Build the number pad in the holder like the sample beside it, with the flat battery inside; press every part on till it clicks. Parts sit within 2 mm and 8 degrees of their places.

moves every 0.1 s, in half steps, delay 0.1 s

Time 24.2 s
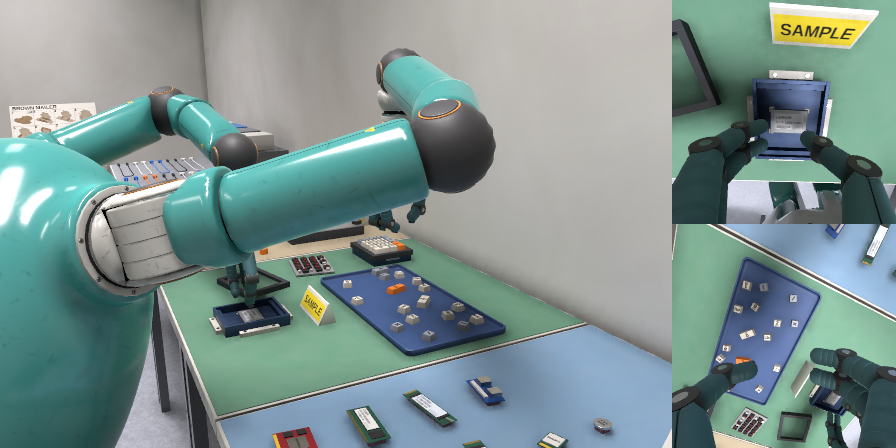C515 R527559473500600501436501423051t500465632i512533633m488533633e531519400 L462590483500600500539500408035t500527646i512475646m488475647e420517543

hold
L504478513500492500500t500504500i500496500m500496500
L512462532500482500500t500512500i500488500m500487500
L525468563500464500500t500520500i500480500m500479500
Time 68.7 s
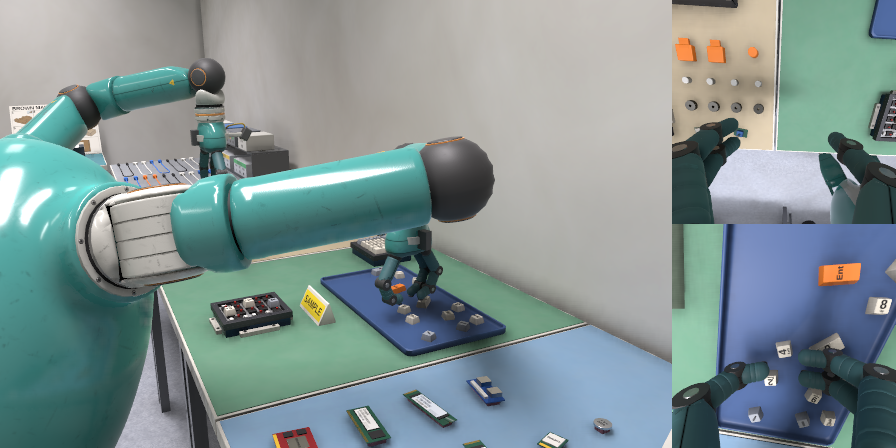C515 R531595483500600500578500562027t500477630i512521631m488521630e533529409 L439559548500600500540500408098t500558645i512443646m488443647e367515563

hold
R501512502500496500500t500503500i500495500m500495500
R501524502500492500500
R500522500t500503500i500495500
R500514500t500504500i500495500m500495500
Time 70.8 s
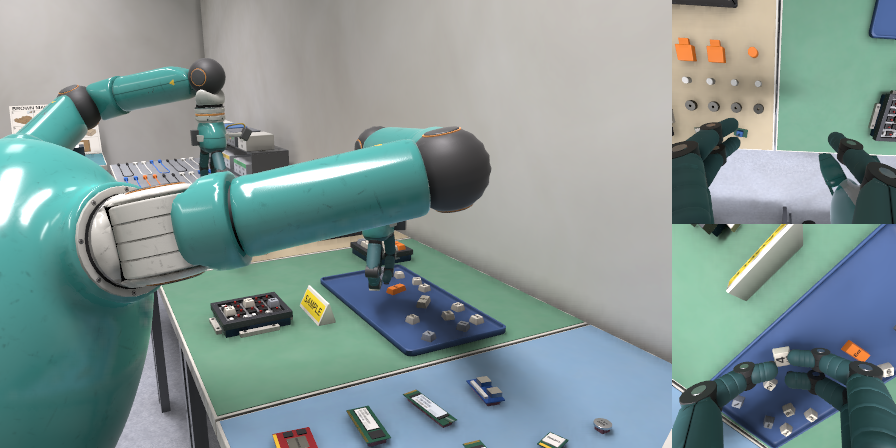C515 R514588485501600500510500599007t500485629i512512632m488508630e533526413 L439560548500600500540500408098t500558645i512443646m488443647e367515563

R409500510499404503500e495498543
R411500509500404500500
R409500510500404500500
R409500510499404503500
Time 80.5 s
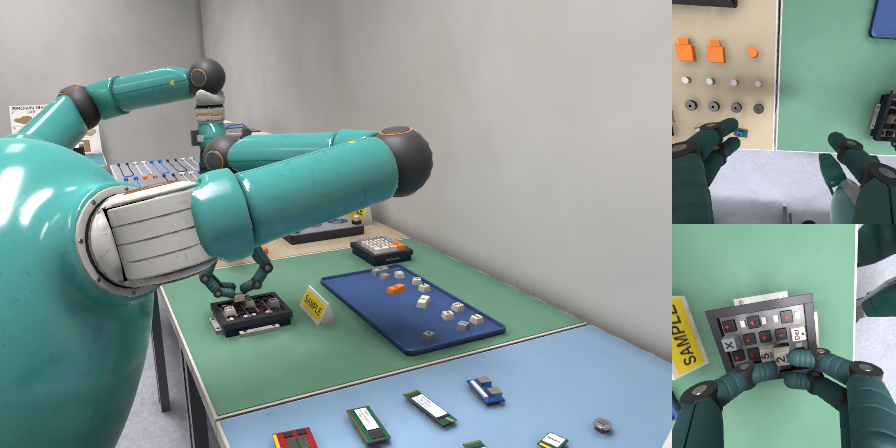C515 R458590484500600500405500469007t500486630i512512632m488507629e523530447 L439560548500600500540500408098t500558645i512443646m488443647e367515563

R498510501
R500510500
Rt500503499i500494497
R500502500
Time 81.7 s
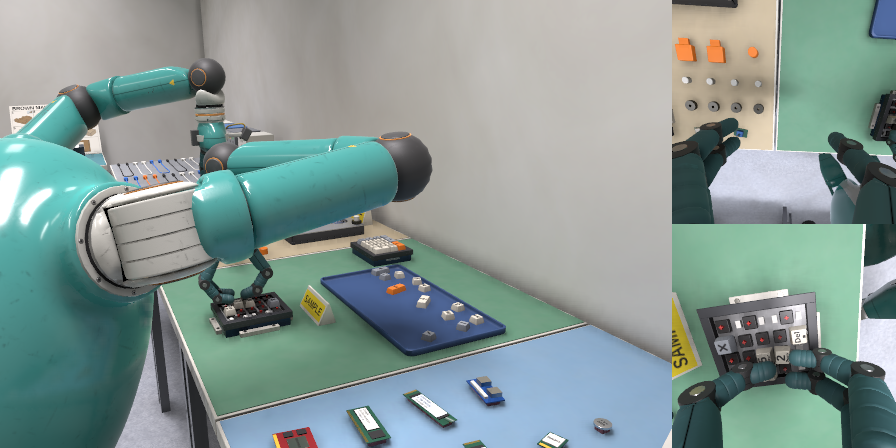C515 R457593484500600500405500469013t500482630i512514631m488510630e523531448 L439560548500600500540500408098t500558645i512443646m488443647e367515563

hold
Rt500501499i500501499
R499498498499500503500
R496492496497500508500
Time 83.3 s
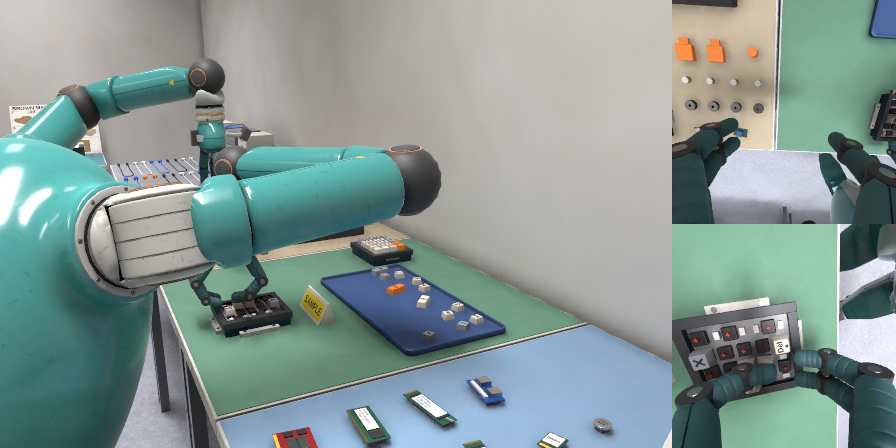C515 R454594480487599497406487469016t500484626i512517630m488517630e525535444 L439560548500600500540500408098t500558645i512443646m488443647e367515563

Rt500492509
R496526497t500491509
R496530497t500490510
R496534497
Rt500489510
Rt500488511
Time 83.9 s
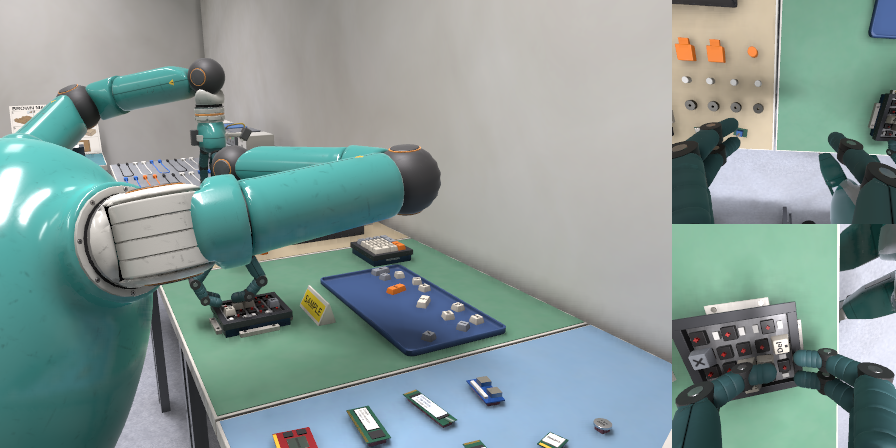C515 R454594480488599497406488469016t500485626i512517630m488517630e525535444 L439559548500600500540500408098t500558645i512443646m488443647e367515563

Rt500487511
Rt500486512
R498528496495502507500t500482511i500504500m500504500
R499510498495508507500t500481511
R506492499495522507500t500481510
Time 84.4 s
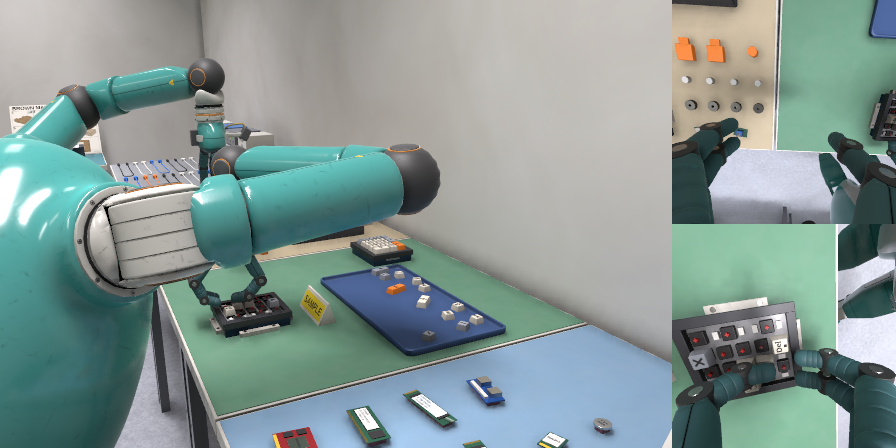C515 R453593480487599497405487472021t500482629i512520630m488520630e525535444 L438560548500600500540500408098t500558645i512443646m488443647e367515563

R528482506497552504500
R544478512500578500500t500487505e515470454
R554482518499592498500t500494501
R560490521499598498500t500508495
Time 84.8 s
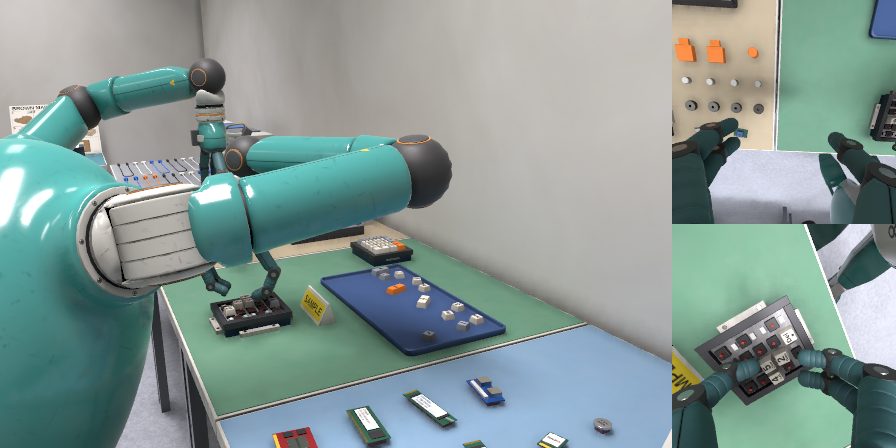C515 R462589483487599503404486523039t500465637i512521630m488521631e528530435 L439559548500600500540500408098t500558645i512443646m488443647e367515563

R564496524498600496500t500512493
R564500524498600496500
R564500524496600497500e505486475
R564500524496598497500t500502499e503488483
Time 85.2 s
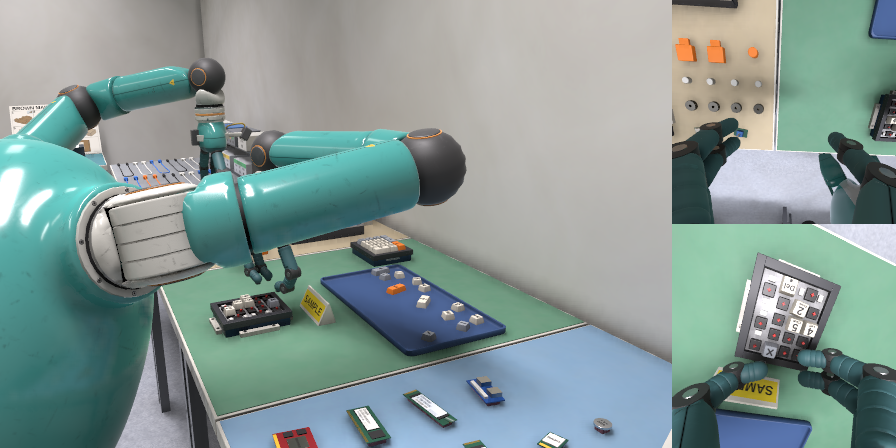C515 R476588488494599509446489583027t500477630i512521630m488521631e530528428 L439559548500600500540500408098t500558645i512443646m488443647e367515563

R564500524496598497500e501488488
R564502524496600497500
R564500524496600497500
R564500524496600500500
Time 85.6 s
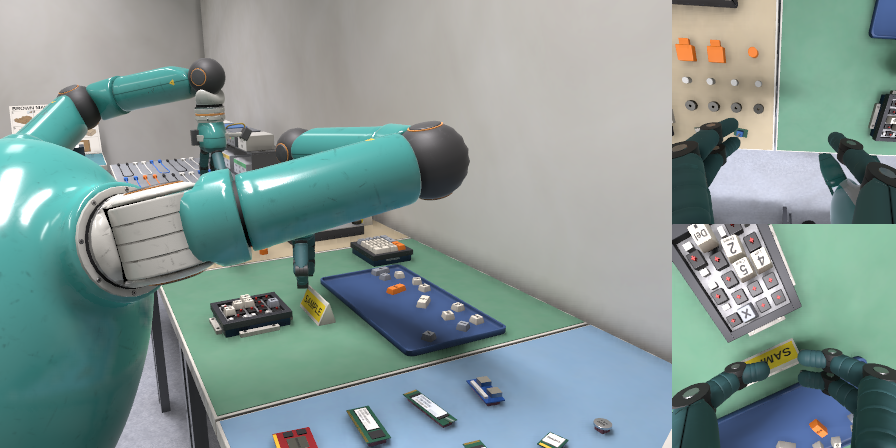C515 R490588494502600508518492598026t500478630i512521630m488521631e530526427 L439559548500600500540500408098t500558645i512443646m488443647e367515563

R564500524496598502500
R564502524498598501500e496492506
R564502524498600501500
R564500524498600501500
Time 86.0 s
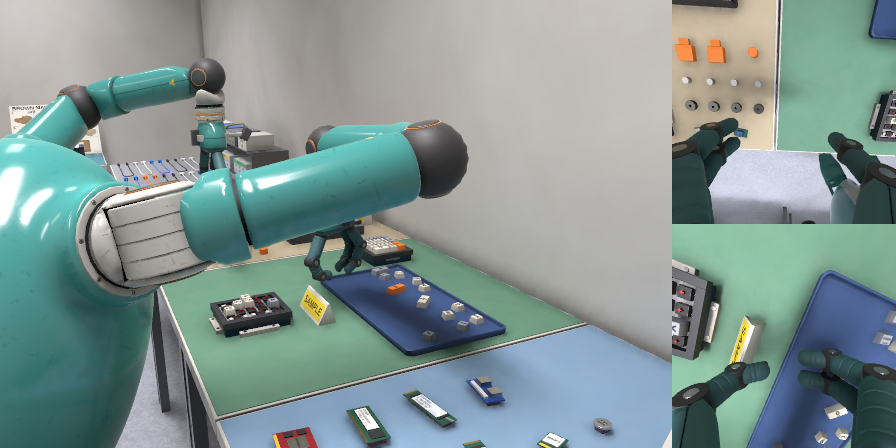C515 R504588499504600503581495559026t500478630i512521630m488521631e530525428 L439559548500600500540500408098t500558645i512443646m488443647e367515563

R564500524498598501500
R564500524499598503500
R564502524499600503500e495498516
R564506524501598502500
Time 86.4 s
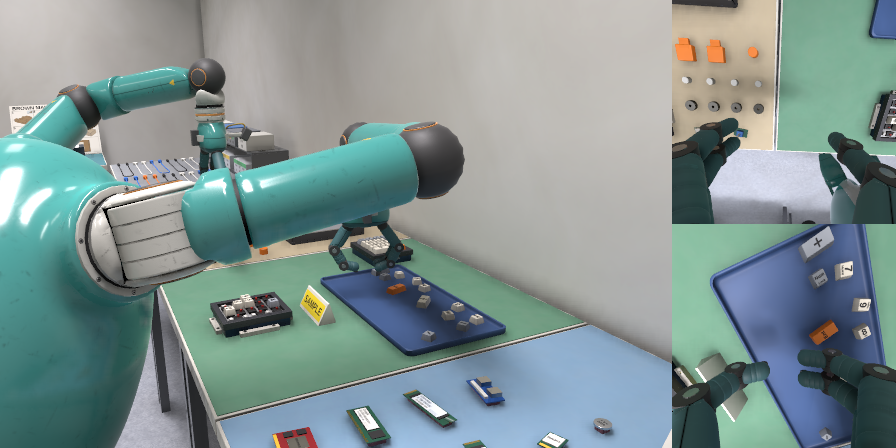C515 R519588504502600499599498487026t500478630i512521630m488521631e529526431 L439560548500600500540500408098t500558645i512443646m488443647e367515563

R561512523503596501500
R552522519501590502500
R531530513501572502500
R512530505502548499500
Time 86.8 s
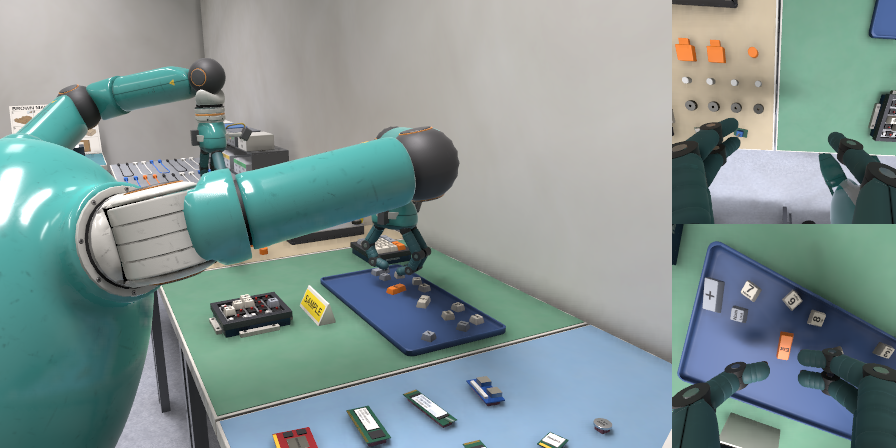C515 R529593508499600499571500430026t500478630i512521630m488521631e529529434 L439559548500600500540500408098t500558645i512443646m488443647e367515563

R503516501502524499500
hold
hold
R499512498t500501500i500498500m500498500
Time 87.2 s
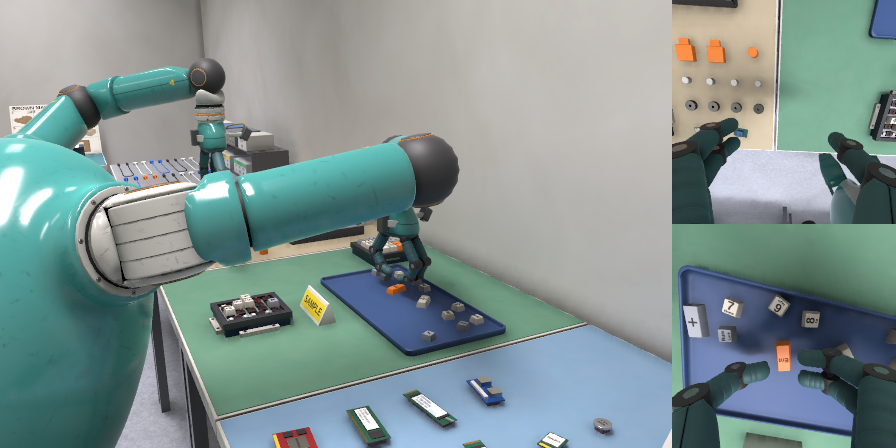C515 R530595508500600500563500422026t500478630i512521630m488521631e529530434 L439559548500600500540500408098t500558645i512443646m488443647e367515563

R500522496t500505500i500495500m500495500
R501522497e500500500
R500512500t500504500i500495500m500495500e499498503
R498504501t500503500i500495500m500495500
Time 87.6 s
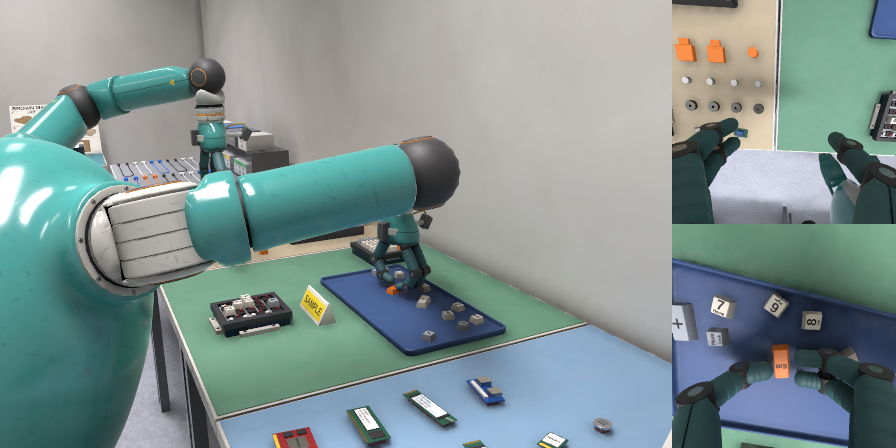C515 R530598508500600500563500422017t500482630i512516630m488516631e529531434 L439559548500600500540500408098t500558645i512443646m488443647e367515563

Rt500503500i500495500m500495500
Rt500503500i500495500m500495500
Rt500504500
Rt500504500
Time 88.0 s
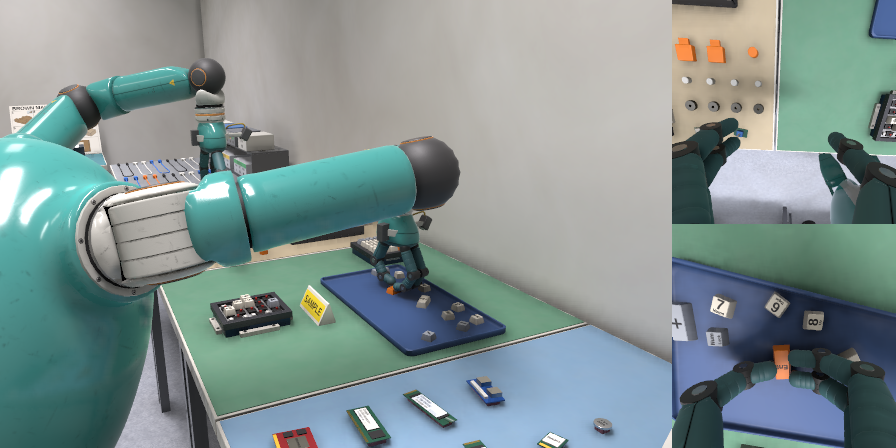C515 R529599508500600500563500422009t500485630i512511631m488511631e529531434 L439559548500600500540500408098t500558645i512443646m488443647e367515563

R500498500500498500500t500500499
R499480498500492500500t500502497i500497498m500497498
R494458496500480500500
R471450488500454500500t500504498i500496498m500496498
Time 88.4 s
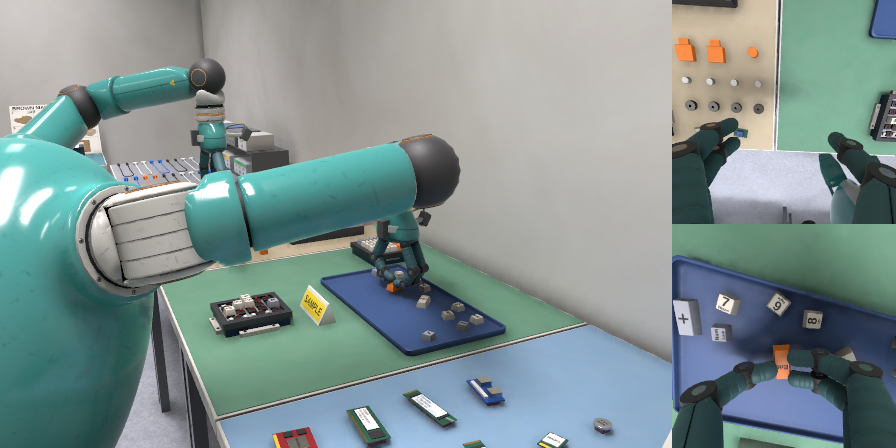C515 R529594507500600500569500427009t500485629i512511631m488511631e529529433 L439560548500600500540500408098t500558645i512443646m488443647e367515563

R447458475500426500500
R428474464500410500500i500497499m500497499e504482473
R418490456498404501500e505486470
R412498454498402501500e504492478
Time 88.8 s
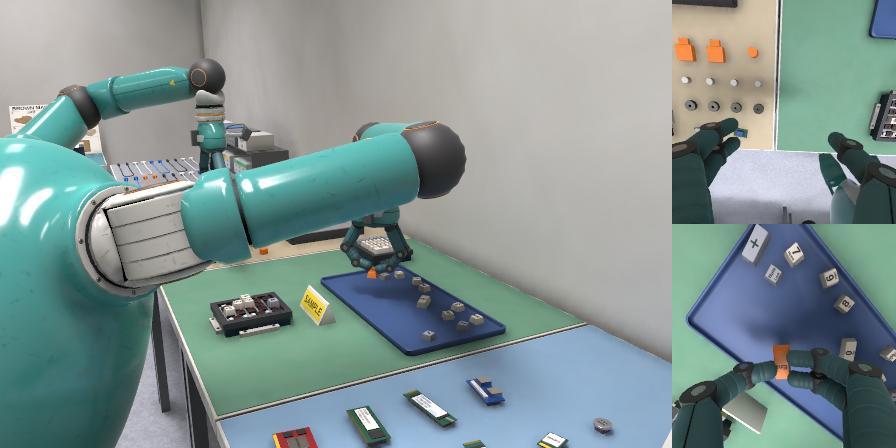C515 R514588500501600500599500483009t500485630i512511631m488511631e530526427 L439560548500600500540500408098t500558645i512443646m488443647e367515563

R412500454499400503500
R412500454499400503500
R413502456499402503500
R411500457499400503500e498498505
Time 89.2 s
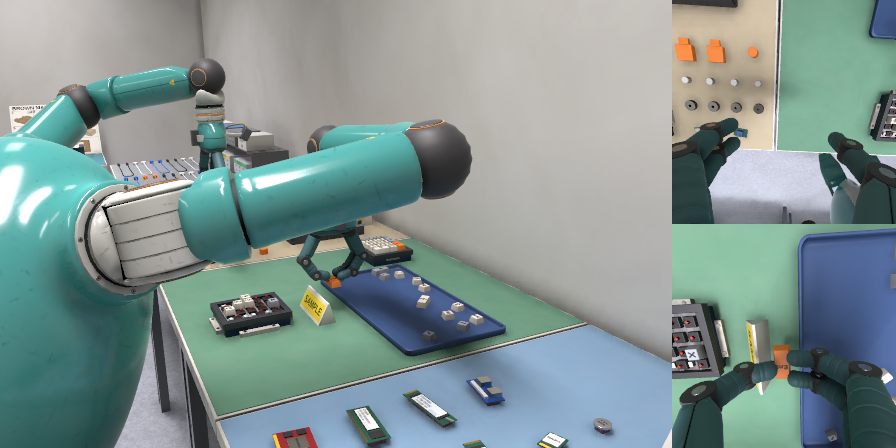C515 R495588490500600500583500555009t500485630i512511631m488511631e531526425 L439560548500600500540500408098t500558645i512443646m488443647e367515563

R413500456498400501500e496492513
R412500454500400500500
R413498456501402502500
R413502456499402503500
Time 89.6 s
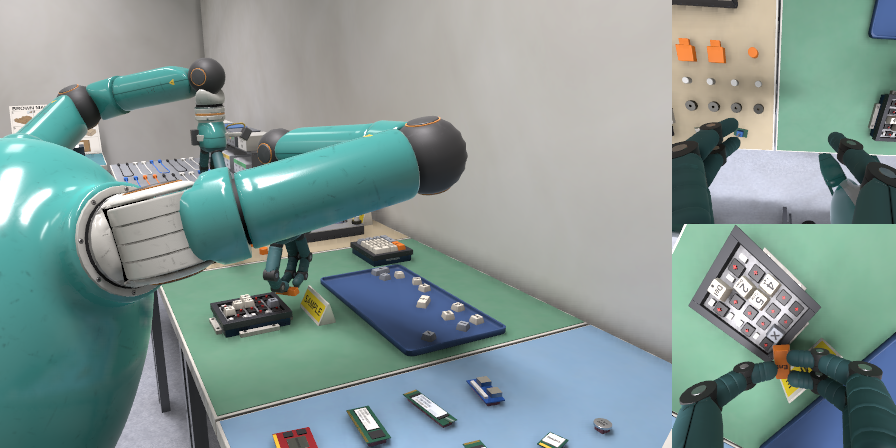C515 R475588480501600501522499598009t500485630i512511631m488511631e530525429 L439559548500600500540500408098t500558645i512443646m488443647e367515563

R419502458498406501500
R434508466498424501500e486502543
R453510477498446501500
R476508488498472501500
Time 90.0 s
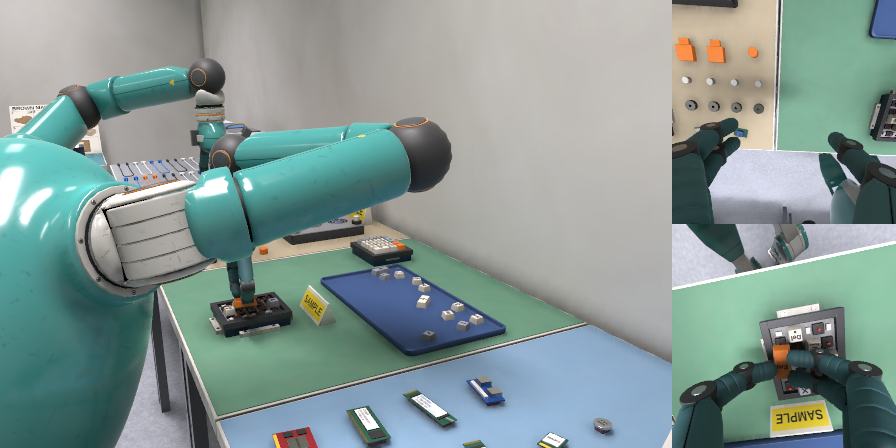C515 R461589473501600500464500593009t500485630i512511631m488511631e526526438 L439559548500600500540500408098t500558645i512443646m488443647e367515563

hold
R500502500499500503500
hold
hold
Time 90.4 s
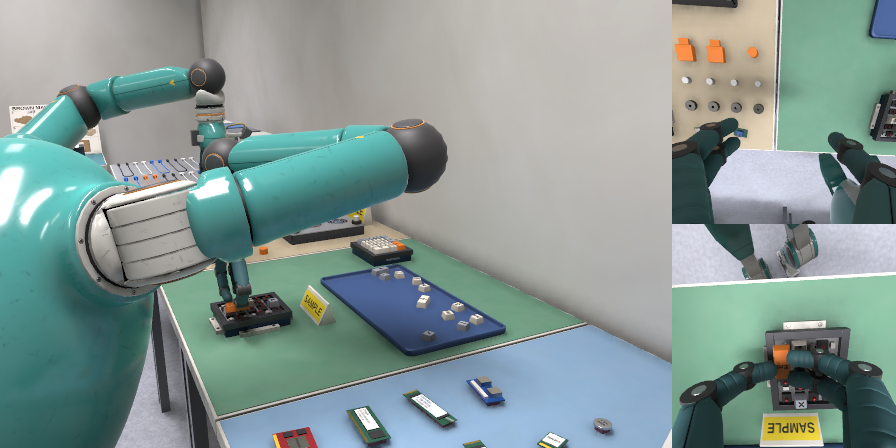C515 R460590472500600500461500592009t500485630i512511631m488511631e526527439 L439560548500600500540500408098t500558645i512443646m488443647e367515563

R502504504500498500500
R503510505
R502514504
R500512500
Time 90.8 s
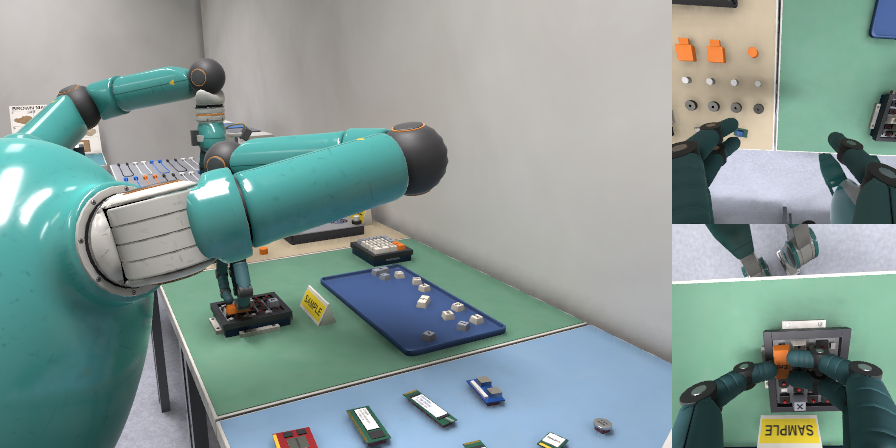C515 R460592473500600499460500592009t500485630i512511631m488511631e526528439 L439560548500600500540500408098t500558645i512443646m488443647e367515563

hold
R500502500502500499500
hold
hold
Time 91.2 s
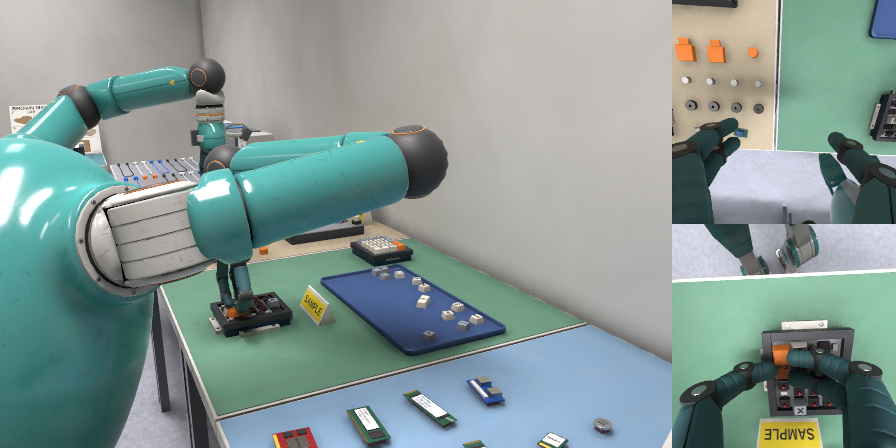C515 R460593473500600500460500592009t500485630i512511631m488511631e527528439 L439560548500600500540500408098t500558645i512443646m488443647e367515563

R500502500t500503499
Rt500501500i500499500m500499500
R499502498t500499500i500501500m500501500
R498502501t500497500i500504500m500504500
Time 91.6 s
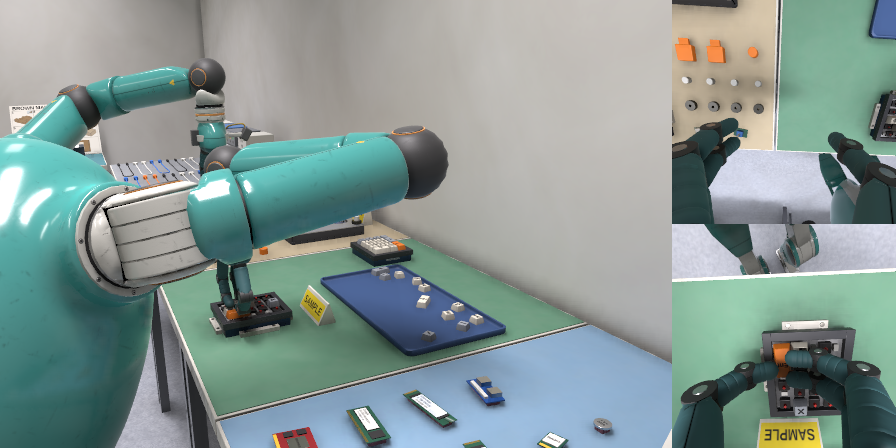C515 R460593473500600500460500592007t500486630i512510630m488510630e527529439 L439560548500600500540500408098t500558645i512443646m488443647e367515563

Rt500495500i500506500m500506500
R500500500i500507500m500507500
hold
hold
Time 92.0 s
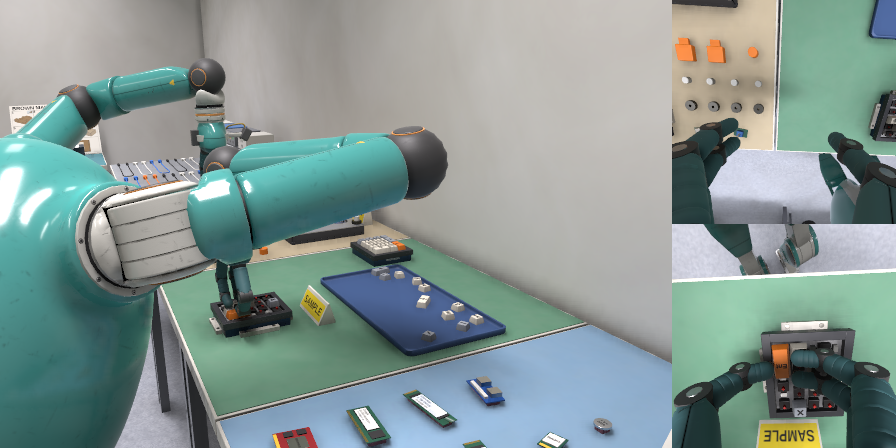C515 R460593473500600500460500592018t500481630i512516630m488516630e526529440 L439560548500600500540500408098t500558645i512443646m488443647e367515563

R499494503506500504500i500501500
R496488506512500505500t500501500
R495492507513502504500
R494498510512500505500
